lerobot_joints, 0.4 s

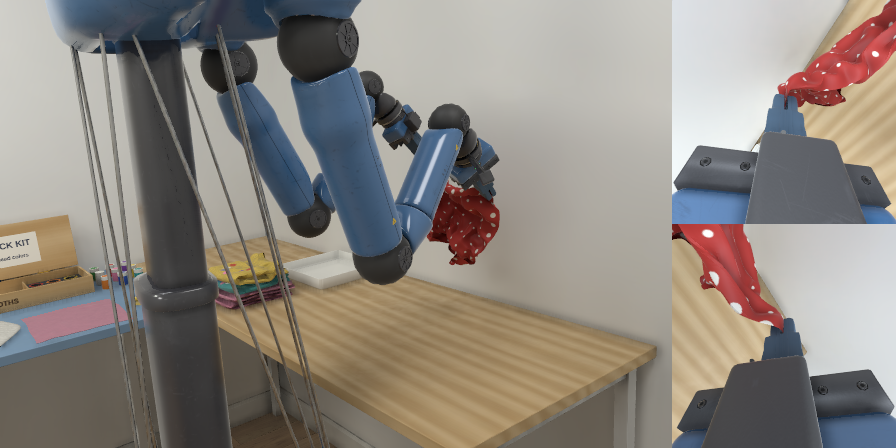R joints -26 15 121 -1 -90 -57, 562 15 1141, 64 30 -71, 77 -23 60, 2. L joints 2 18 136 3 -113 -62, 546 220 1210, 66 -2 -75, -67 -47 -57, 2. Torso joints 777. Base. Camera -304 -1041 1368, 42 88 -20, 89 -44 -7
{"right_j1.pos": -25.8, "right_j2.pos": 14.6, "right_j3.pos": 120.7, "right_j4.pos": -0.6, "right_j5.pos": -90.3, "right_j6.pos": -57.3, "right_grip.pos": 2, "left_j1.pos": 1.6, "left_j2.pos": 18.3, "left_j3.pos": 136.2, "left_j4.pos": 2.6, "left_j5.pos": -113.4, "left_j6.pos": -62.0, "left_grip.pos": 2, "t1.pos": 776.9, "forward.pos": 0.0, "left.pos": 0.0, "turn_left.pos": 0.0}

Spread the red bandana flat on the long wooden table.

{"right_j1.pos": -27.6, "right_j2.pos": 20.8, "right_j3.pos": 118.4, "right_j4.pos": -6.9, "right_j5.pos": -99.2, "right_j6.pos": -68.1, "right_grip.pos": 2, "left_j1.pos": -1.0, "left_j2.pos": 16.6, "left_j3.pos": 134.5, "left_j4.pos": -3.8, "left_j5.pos": -112.5, "left_j6.pos": -74.2, "left_grip.pos": 0, "t1.pos": 776.9, "forward.pos": 0.0, "left.pos": 0.1, "turn_left.pos": 0.0}
